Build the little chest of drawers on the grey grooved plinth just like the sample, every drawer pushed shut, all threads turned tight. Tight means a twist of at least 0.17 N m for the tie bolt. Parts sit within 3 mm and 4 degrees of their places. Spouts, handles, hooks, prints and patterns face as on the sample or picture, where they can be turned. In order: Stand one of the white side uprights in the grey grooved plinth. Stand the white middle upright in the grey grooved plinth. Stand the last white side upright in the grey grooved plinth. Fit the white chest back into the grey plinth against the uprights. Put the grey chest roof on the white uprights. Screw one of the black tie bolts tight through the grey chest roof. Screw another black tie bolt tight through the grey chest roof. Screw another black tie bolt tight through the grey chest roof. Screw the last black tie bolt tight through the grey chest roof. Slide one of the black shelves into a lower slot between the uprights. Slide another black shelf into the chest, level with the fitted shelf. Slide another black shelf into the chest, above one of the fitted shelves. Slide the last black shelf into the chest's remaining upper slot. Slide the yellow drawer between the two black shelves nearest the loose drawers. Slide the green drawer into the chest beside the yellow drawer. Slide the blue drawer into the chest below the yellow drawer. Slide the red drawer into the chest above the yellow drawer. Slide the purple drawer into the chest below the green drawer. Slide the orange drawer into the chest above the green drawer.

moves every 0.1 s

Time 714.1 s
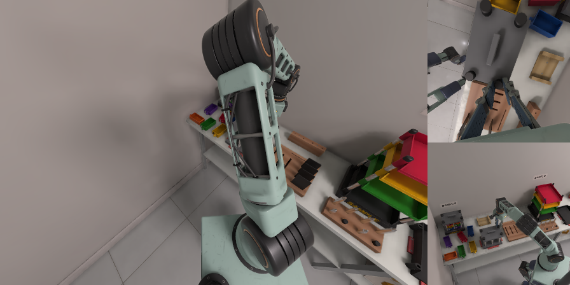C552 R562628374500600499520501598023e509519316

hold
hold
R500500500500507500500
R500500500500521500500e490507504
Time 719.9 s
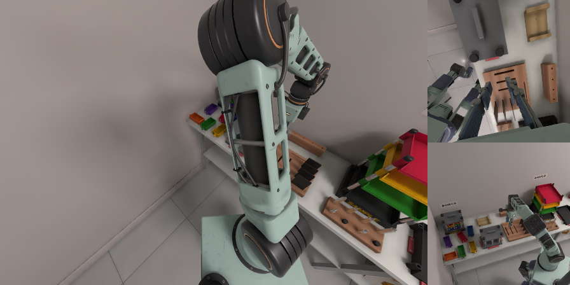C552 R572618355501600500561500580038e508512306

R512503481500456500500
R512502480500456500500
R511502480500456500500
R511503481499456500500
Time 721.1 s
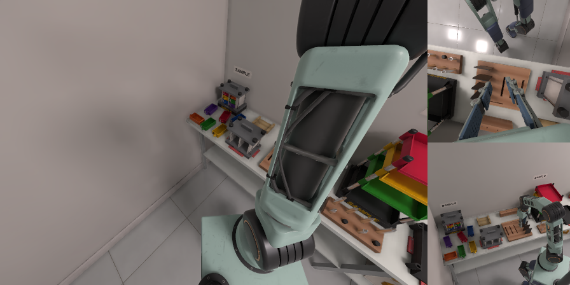C552 R587622330504599486404507526038e531502291

R511503481483459498500
R512502480483459498500
R512502480483460499500e493503507
R511503482483461499500
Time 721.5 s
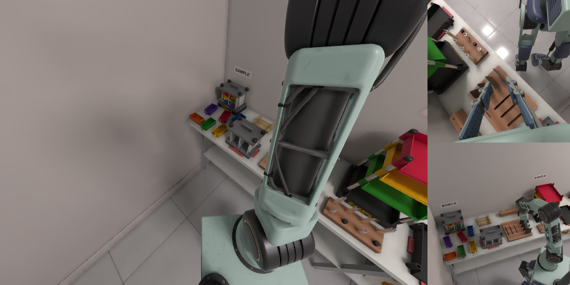C552 R592623321520593468407507464038e529503295

R510503483485464498500
R508508486488471498500
R506513490491479499500
R504515495494488500500
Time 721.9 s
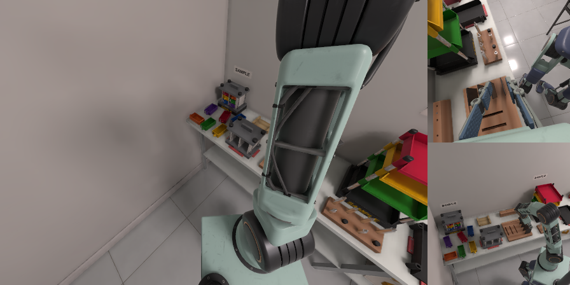C552 R595627316535587464429500430038e527504296

R501513498498496500500
R500508499
R500503500
hold
hold
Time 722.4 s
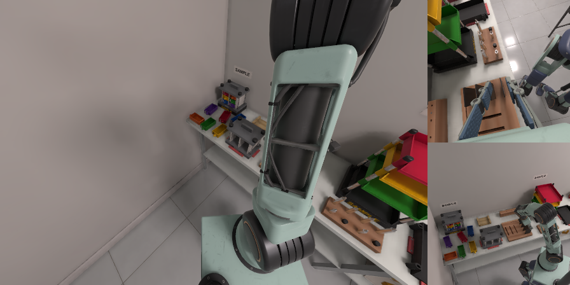C552 R595630316535587464430499429038e527505299

hold
hold
hold
R499500501
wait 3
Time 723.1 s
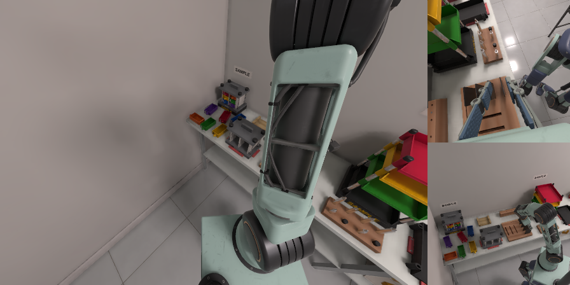C552 R595630316535587464430499429038e527505299

R500505498501499499480
R499511496
R498517496501499499500
R499520498
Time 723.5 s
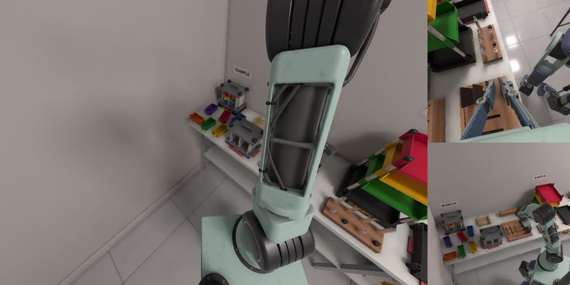C552 R595635315537587466431501428018e526507302

R500518500
R500513500
R500506500
hold
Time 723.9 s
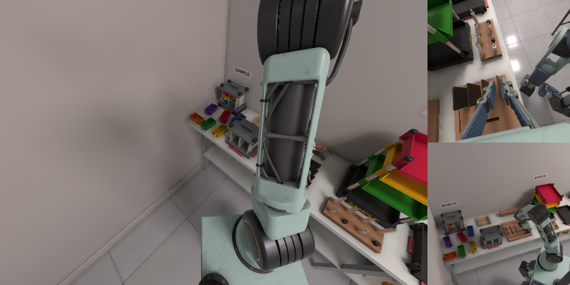C552 R595640314537586466431501428018e526510307

R500500500
hold
R500500500500500500482
hold
hold
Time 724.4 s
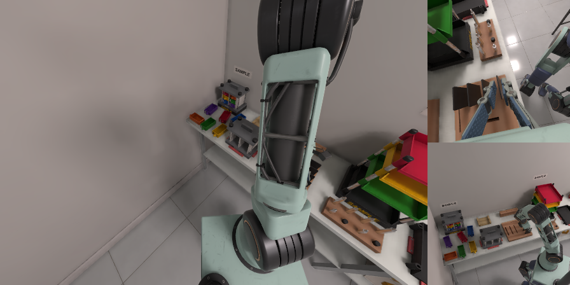C552 R595640315537587466431501428012e526509307

hold
hold
hold
R500499500
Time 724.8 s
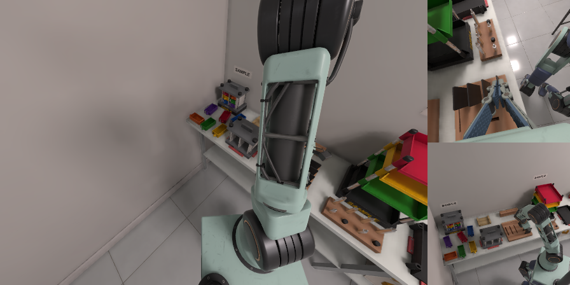C552 R595640315537587466431501428001e526509307

R500492500
R499483500
R494474502502500498500
R487470504504500496500
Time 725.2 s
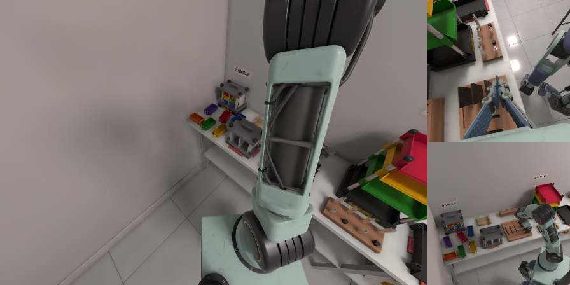C552 R594634315538587467431503428001e526506299

R471480508507500493500
R458494512509501490500
R451501515511501488500e479496477
R450501515512500489500e478498482
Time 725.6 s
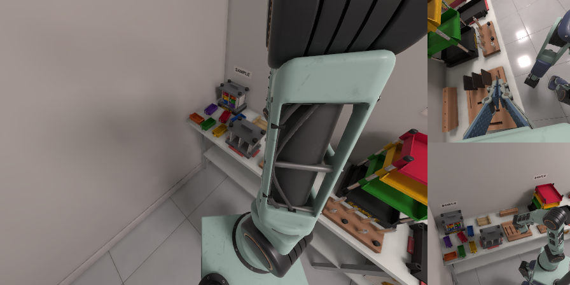C552 R578628320550584479433522430001e519501285

R451501514512500490500e477500486
R451502514512500490500
R450503515514500488500
R450504514515501486500
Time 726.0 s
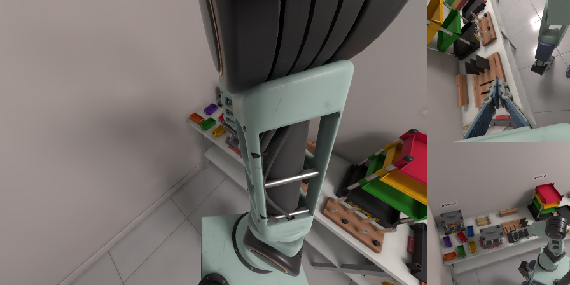C552 R557629326564576495439547436001e506502281

R452507514517501485500
R453510515519500483500
R457513513520500482500
R460514512521500481500e423561483
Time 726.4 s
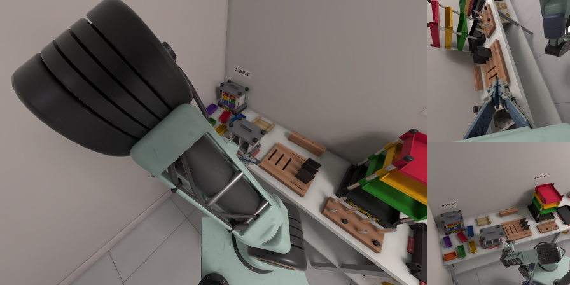C552 R538633332582556512456576453001e475518278

R463515511521500481500e430571479
R465516510521500481500e441577480
R467517510521500480500e452580483
R469517510521499481500e464580487
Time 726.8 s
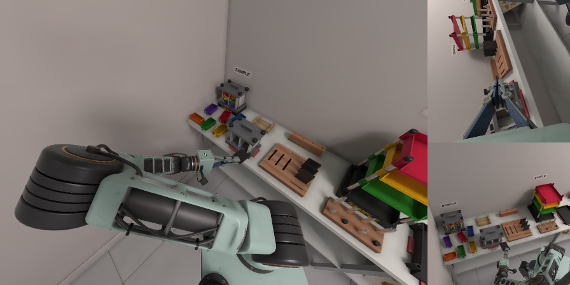C552 R523640336594523525482596481001e449551270

R474516510518499484500
R482514510513499488500
R494512511507500493500
R502509510
